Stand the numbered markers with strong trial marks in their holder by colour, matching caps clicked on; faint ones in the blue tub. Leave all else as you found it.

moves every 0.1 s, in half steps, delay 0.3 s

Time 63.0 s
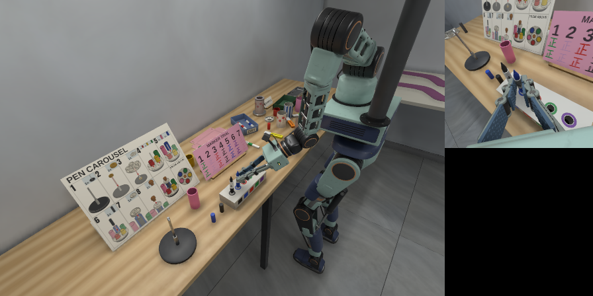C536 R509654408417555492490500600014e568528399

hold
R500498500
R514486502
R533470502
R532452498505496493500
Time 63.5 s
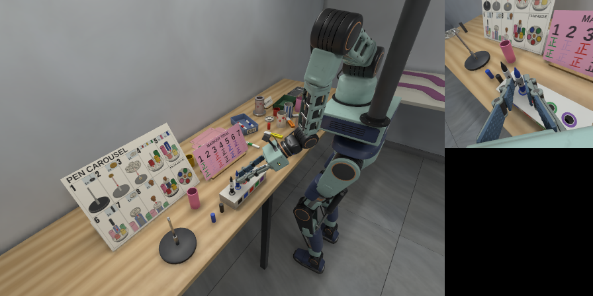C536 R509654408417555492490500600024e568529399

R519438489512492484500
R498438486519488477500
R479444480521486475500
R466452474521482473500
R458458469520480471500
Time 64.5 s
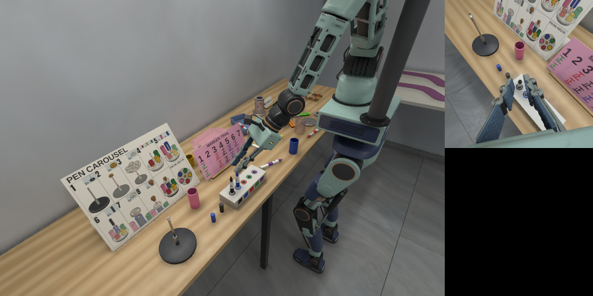C536 R504632400441581494466482592024e587499414

R447516466513478472500
R456532471513476472500
R462544475511476472500
R477558481508476471500
R489564491506474471500
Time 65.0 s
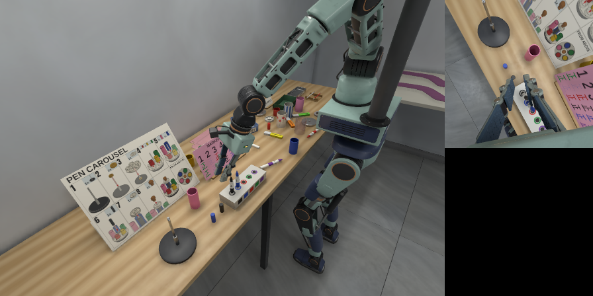C536 R489633390466594497443482580024e581508407

R496566497505474473500
R498562496503476475500
R499550496502484482500
R500536500501490490500
R500518500499496496500
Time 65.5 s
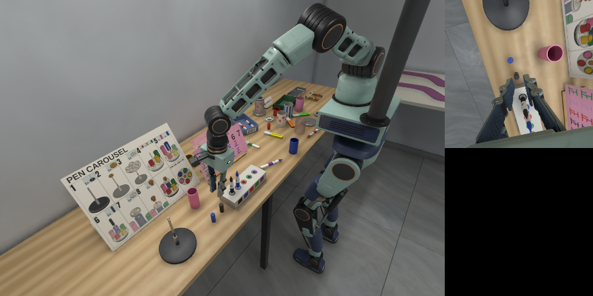C536 R485649387493600500422494563024e562528407

R500506500500498498500
hold
hold
R502514500498500500514
R504528501
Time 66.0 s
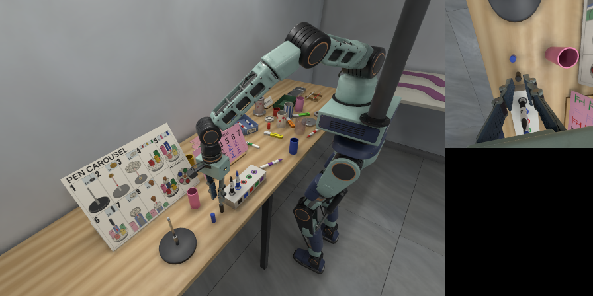C536 R485656386501600500418500557024e555538409

R509544505500502502500
R509552505
R506550503
R500542502
R500526500
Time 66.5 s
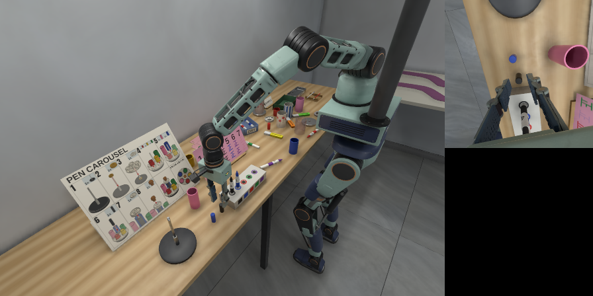C536 R486663387500600500418500558038e554540409

R502516500
R500506500
hold
hold
hold
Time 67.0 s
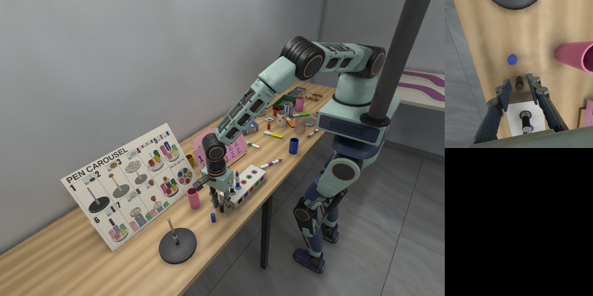C536 R487671387500600500418500558038e552546408

R500500500500500500463
hold
hold
hold
hold
hold
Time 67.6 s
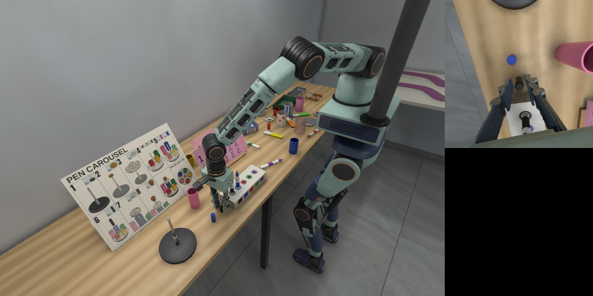C536 R487671387500600500418500558023e552546408

R500488500
R500466500
R500436500e516458500
R500410500e523442503
R500394500e525434507
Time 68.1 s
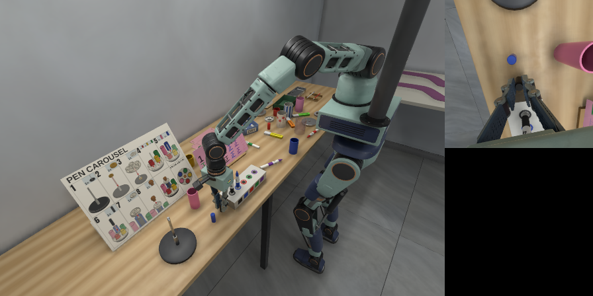C536 R487669387500600500418500558016e553545408

R502392502e525436509
R505396505500504498500e528440511
R507400509500510498500
R519418520500520498500
R532444532500530498500
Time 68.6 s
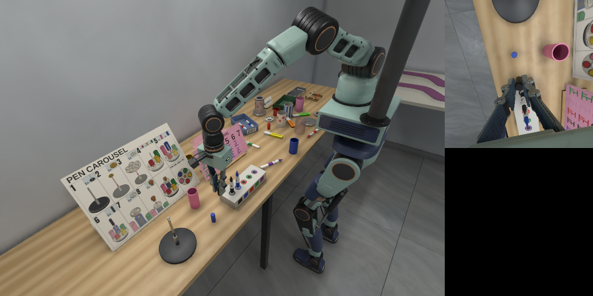C536 R487644388499600500418500558016e558529410

R538468542500536500500
R530490548502536500500
R519508538502528498500
R509524519500518498500
R501524504
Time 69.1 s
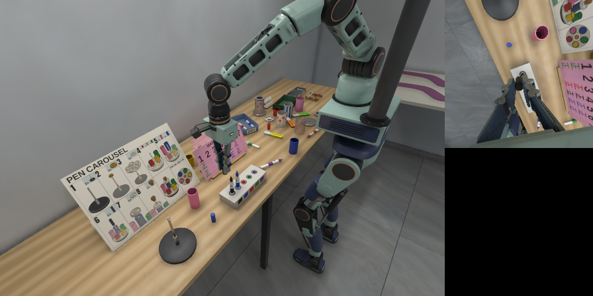C536 R494627395499600499435500576016e568514414

hold
hold
hold
R509510505
R515520510
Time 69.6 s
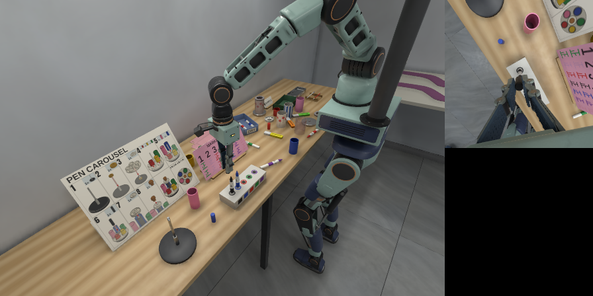C536 R495631399500600499444501583016e568513414

R513524508
R506524503
R502526502
R500528502e494516489
R500528500e494518489
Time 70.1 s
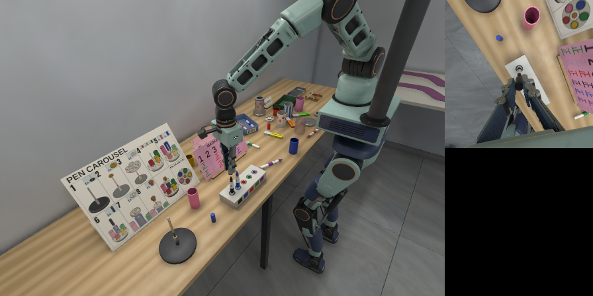C536 R498635401500600499444501583016e568513414

R500528498e491516493
R500524500
R500516500
R500514500
R500514500
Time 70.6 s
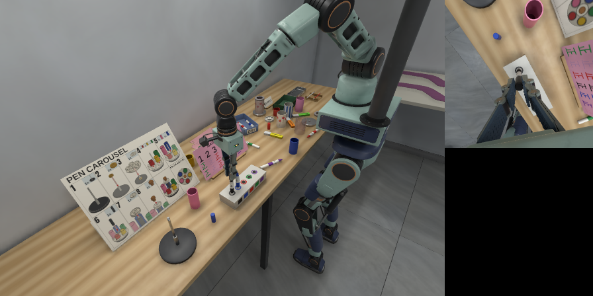C536 R498642401500600499444500583016e566517412

R500512500
hold
hold
R498502500
hold
hold
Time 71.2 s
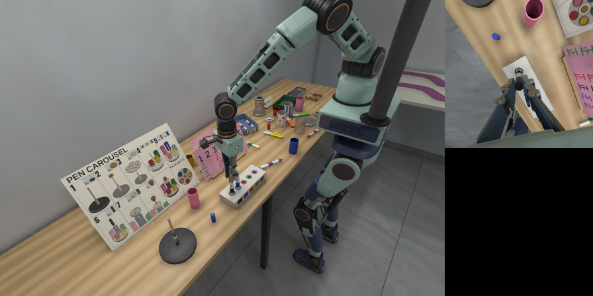C536 R498644401500600499444500583016e565518412

R500502500
R500500500
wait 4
R500500500500500500512
hold
hold
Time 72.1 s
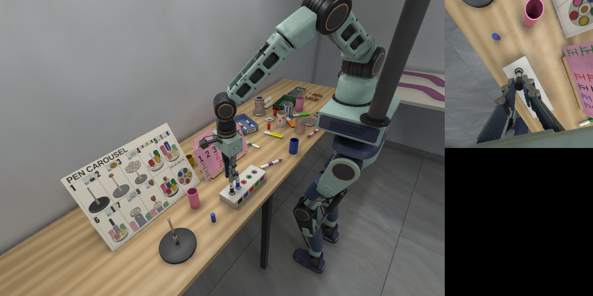C536 R498644401500600499444501583016e565518412

hold
R500490500
R502474500
R488472481
R461488451502496500500
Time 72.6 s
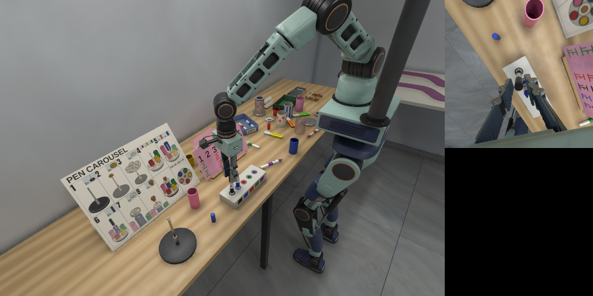C536 R498644401500600499444501583028e565518412

R440514427502492500500
R435538420502492500500
R436550426500492500500
R438556429500490502500
R453552446498492502500
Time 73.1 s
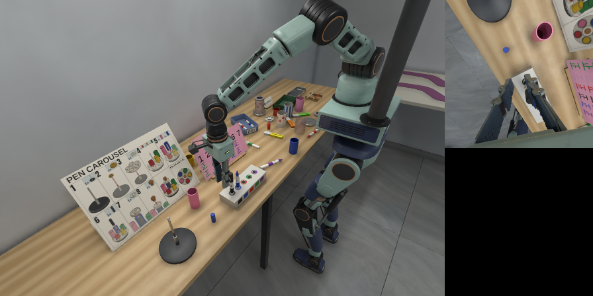C536 R489642389500600500441500581028e562524410

R476544471
R491528489498498502500
R498512496
hold
hold
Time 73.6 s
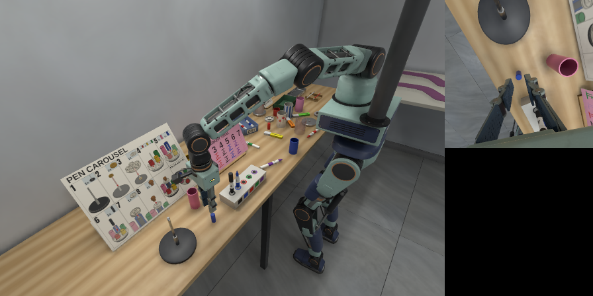C536 R478655376501600501436500577028e552550407

hold
R502514502500500500510
R504530503
R509546505498500498500e499520496
R509552505
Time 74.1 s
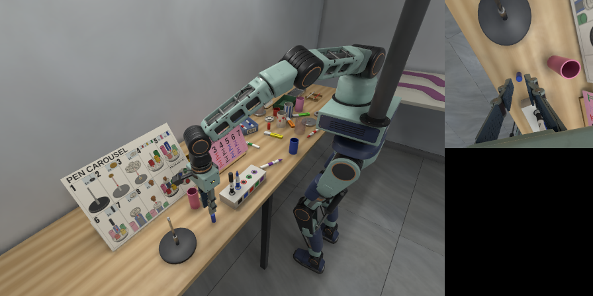C536 R477656376500600501436499577028e552551407

R505550505
R502542502
R500528500
R500516500
R500506500
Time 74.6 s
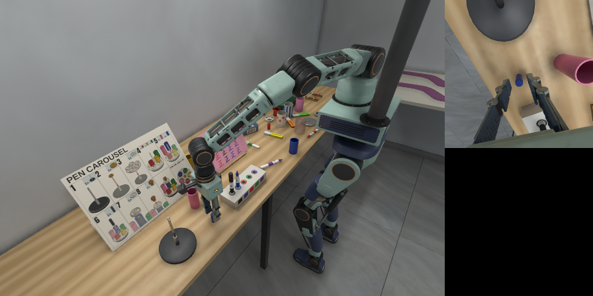C536 R479668377501600500436501577038e551557406

R500502500
hold
hold
R500500500500498500462
hold
hold
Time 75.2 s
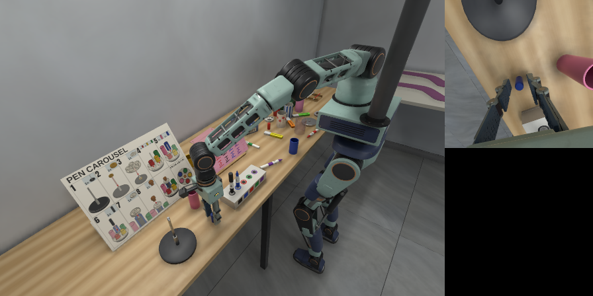C536 R479671377501600500436501577038e551560406

hold
hold
hold
R500498500
R500480502
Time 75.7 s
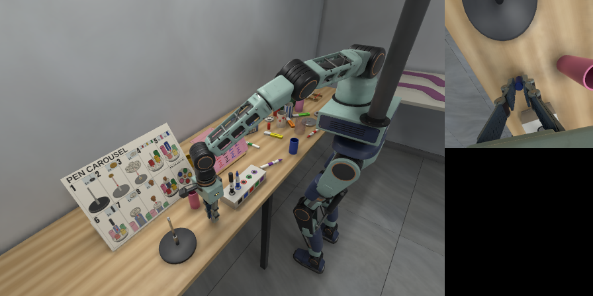C536 R479671377501600500435501576017e551560406

R502454502
R507426507500502500500
R512408515500504500500
R517402520502506500500
R519402524502506498500e531420502
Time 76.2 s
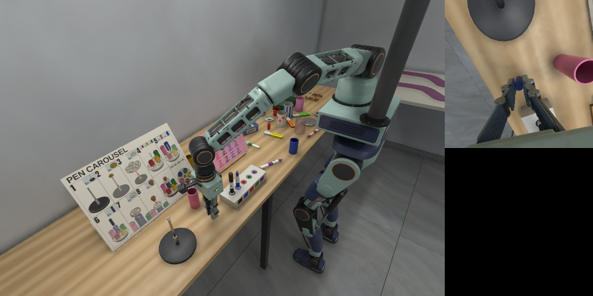C536 R479664377500600499435501576016e551556406

R520404528502504498500
R524406531502504500500
R534414542502506500500
R543430553
R551456566500504498500
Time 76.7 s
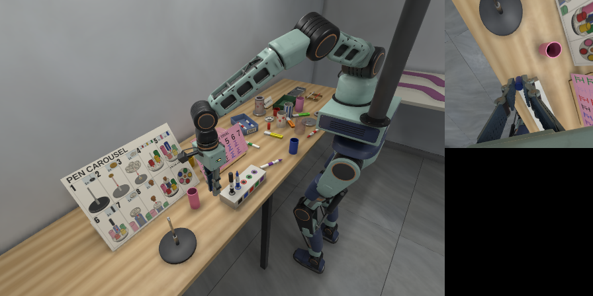C536 R484638383500600500439500579016e559532407

R558482575500506498500
R558504573e533452522
R548516560502504498500
R529526535
R508530513
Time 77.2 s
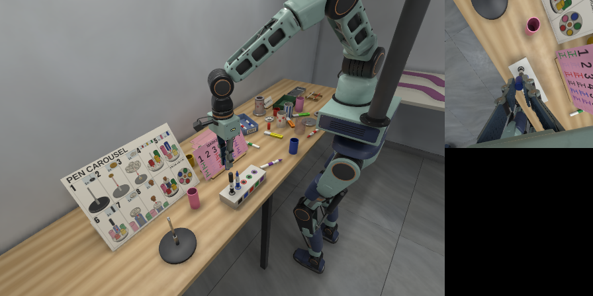C536 R497625400499600499443500582016e570510415

R498522502
hold
hold
hold
R508510503
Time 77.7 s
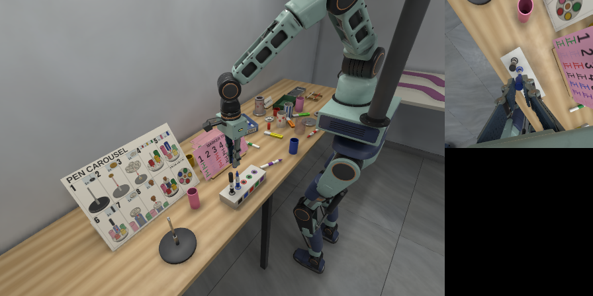C536 R502631406500600500444500583016e571508416

R513520508
R511524507
R504522503
R500524500
R500528500
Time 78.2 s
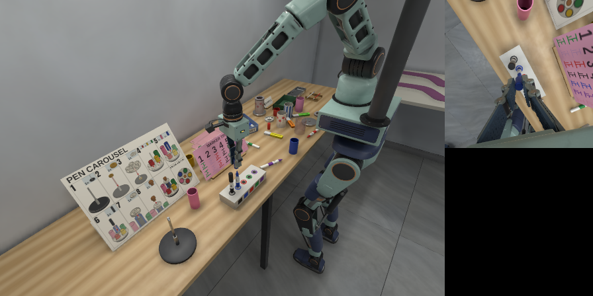C536 R504634408500600500444500583016e571508416

R500528500
R500528500
R500524500
R500518500
R500514500
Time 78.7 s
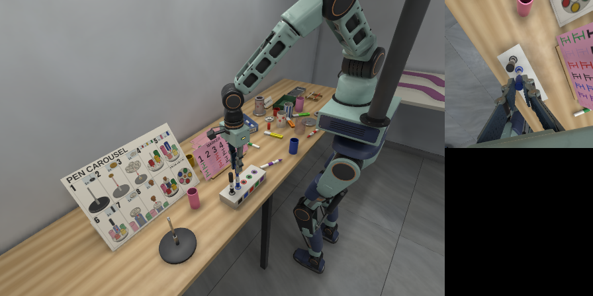C536 R504641408500600500444500583016e569511416

R500514500
hold
hold
R498502500
hold
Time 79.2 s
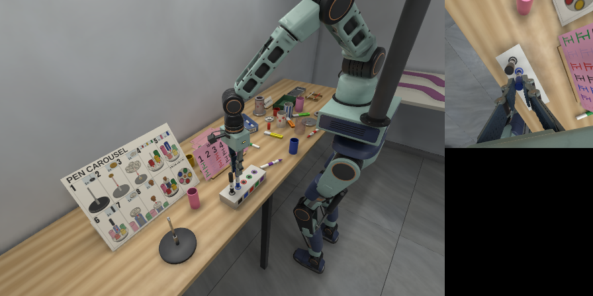C536 R504644408500600500444500583016e567513415

hold
hold
R500500500500500500500
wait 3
R500500500500500500512
hold
hold
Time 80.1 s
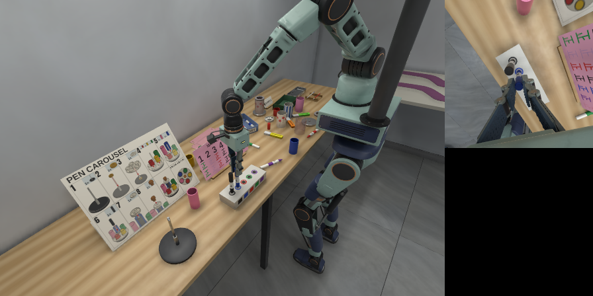C536 R504644408501600500444500583016e567513415

hold
hold
R500488500
R502472500500500502500
R488456520498506500500
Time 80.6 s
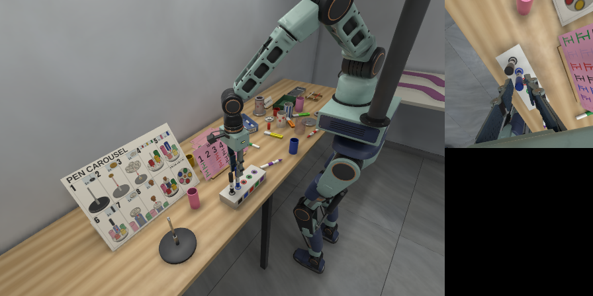C536 R504644408501600500444500583028e567513415

R462450549495518495500
R441460576493526489500
R432476585490530485500
R437486589490532485500e438540554
R446490596490534487500e443542556
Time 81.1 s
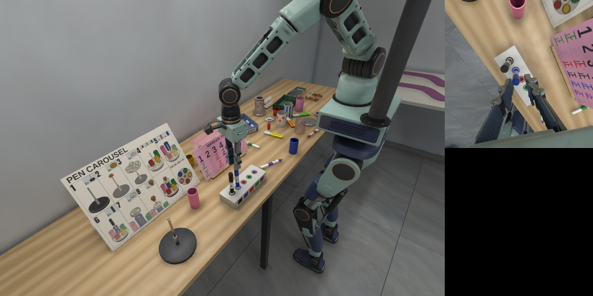C536 R500636412501600499449502586028e567510420

R459494602492534487500
R470496609492534485500
R480498609494532483500
R490498612494532483500
R498498609496532484500
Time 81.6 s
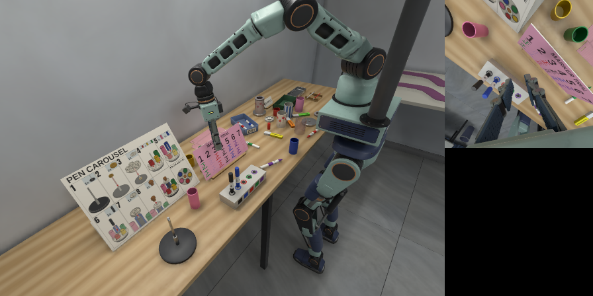C536 R485631437513598488478515596028e552519435

R504498612496532482500
R510502612497530480500
R514506611497530480500
R522512608497530480500e484560577
R532520607499530480500
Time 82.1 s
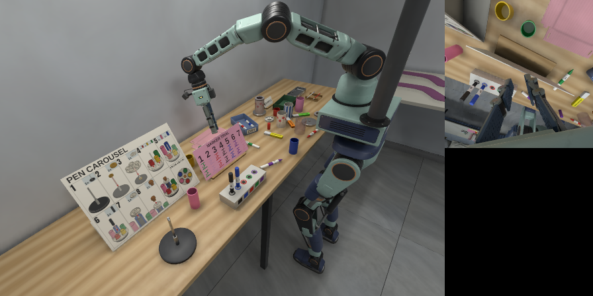C536 R482630467524594477511521597028e542530456

R544534593499530478500
R557546579499530478500
R570558556501528478500
R579568532503528475500
R579572516503526475500
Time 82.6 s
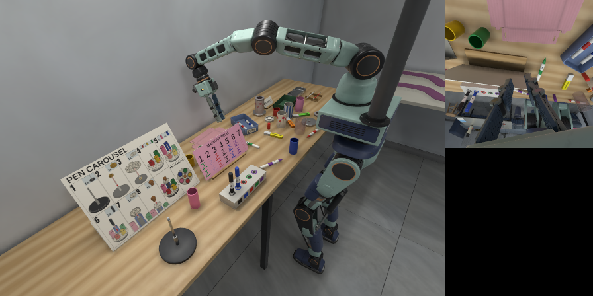C536 R490635496534588467541518589028e539546478

R574574513503524475500
R554562509504518481500e497538508
R529550504502512488500e499540504
R510528501
R502510500
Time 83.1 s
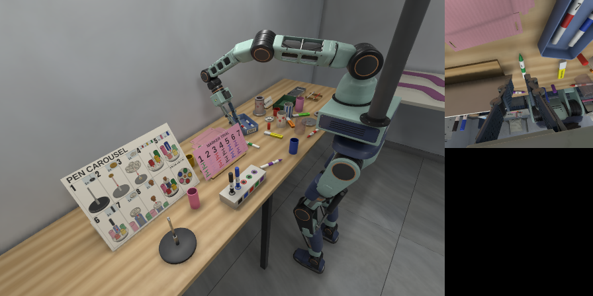C536 R509653505543580458565505576028e539555486

R500502500500500500500
hold
R498500500500500500495
R501502496
R505510491
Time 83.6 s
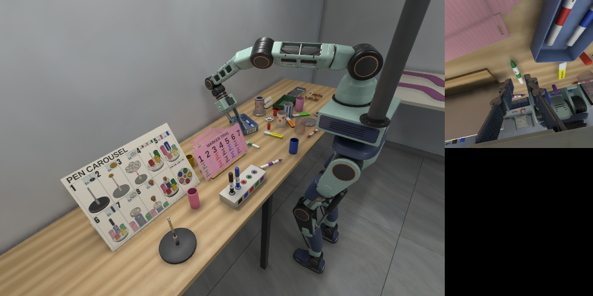C536 R513660506545578456569500572028e539561487

R510522483500498500500
R515532476500496500500
R517536476500494500500
R515536478
R512534484500498500500
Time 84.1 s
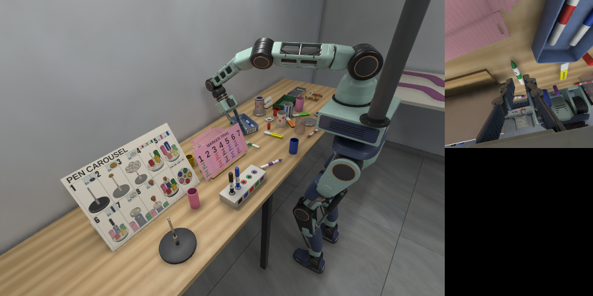C536 R514662504546578456569500572023e538561485

R511532489
R507524493
R503514496
R502506498
hold
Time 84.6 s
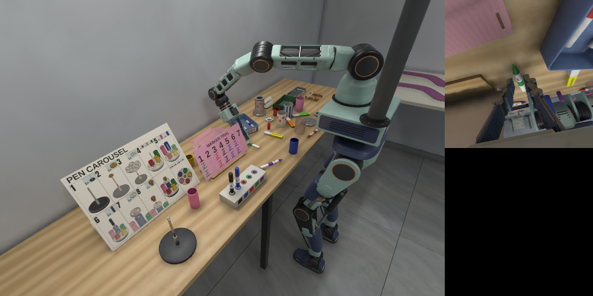C536 R518672499547577458567500574023e537564482

hold
R500500500500500500477
hold
hold
hold
